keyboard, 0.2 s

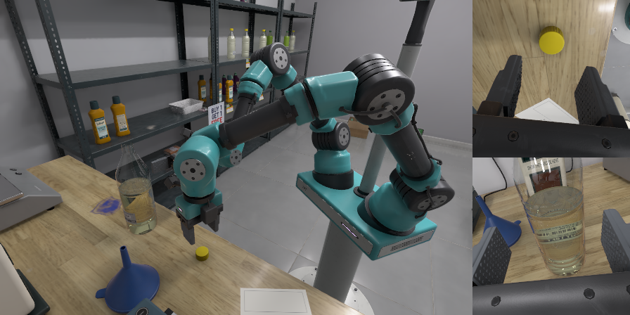R -200 375 614, -71 -1 -70, -70 1 71, 94. L -75 428 445, 0 100 0, 77 0 64, 56. Camera 520, 1 46 89, 100 -2 0

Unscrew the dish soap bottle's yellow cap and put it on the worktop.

R> d14 r3 w15 L> r16
